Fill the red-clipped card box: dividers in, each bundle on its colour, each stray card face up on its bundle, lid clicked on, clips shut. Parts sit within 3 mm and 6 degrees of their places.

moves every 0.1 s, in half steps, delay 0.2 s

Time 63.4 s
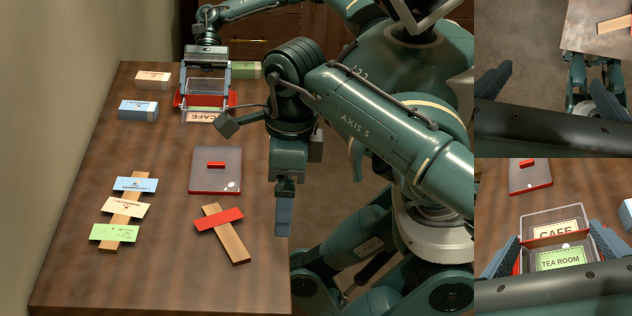C537 R482701581497558418400500504098e555645628 L519645415500600500508500600110e575609369

hold
hold
hold
R502480490502502499503
R503460477501504493500
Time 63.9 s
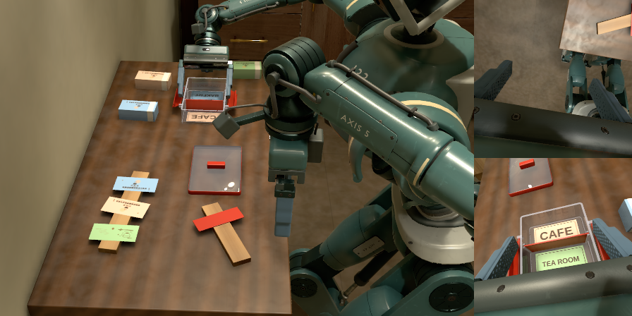C537 R482701581497558418400500504107e555645628 L519645415500600500508500600110e575609369

R507454442505514476500
R512464412507524456500
R514478393509534441500
R515492389512542433500e463476486 Le500502500
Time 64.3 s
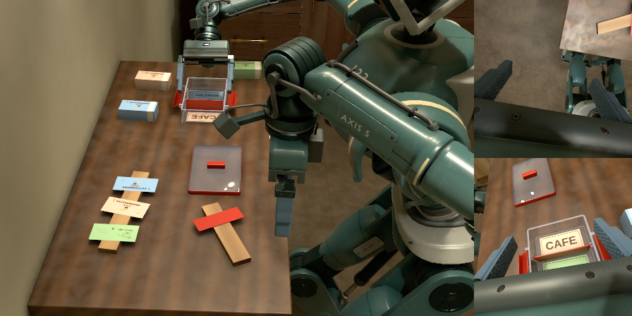C537 R482694576498559419401508508110e556643628 L519645415500600500508500600110e575609369

R515500391516548427500
R513500396518550427500
R514500402518554427500
R514502402522556425500e434456459
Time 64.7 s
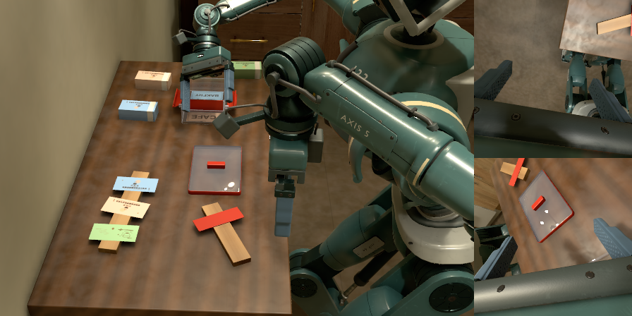C537 R484692553504565424420548537110e549638626 L519645415500600500508500600110e575609369

R515502404524558426500e429448448
R512500403525560428500e425444434
R511500406527562432500e430440424
R511500406528562433500
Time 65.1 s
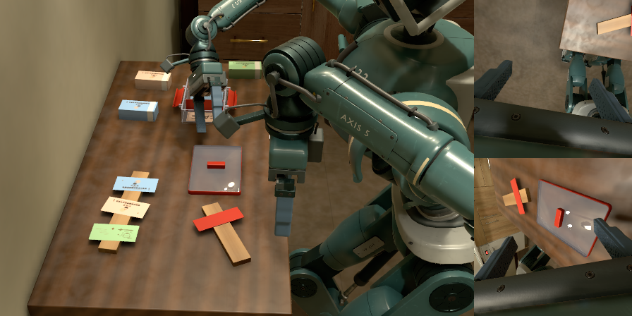C537 R487692532511572431474569567110e535630617 L519645415500600500508500600110e575609369

R512502403531564436500
R510502399532564438500
R510504399531562445500
R512508397530558450500
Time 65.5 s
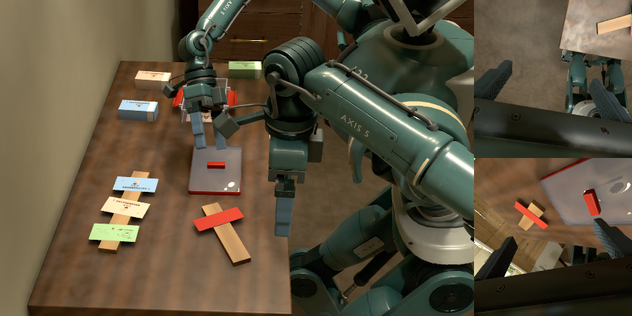C537 R489692511518577439539552576110e520617599 L519645415500600500508500600110e575609369

R512520403527552457500
R509534415522544464500
R506538443516530476500
R503534468509518485500
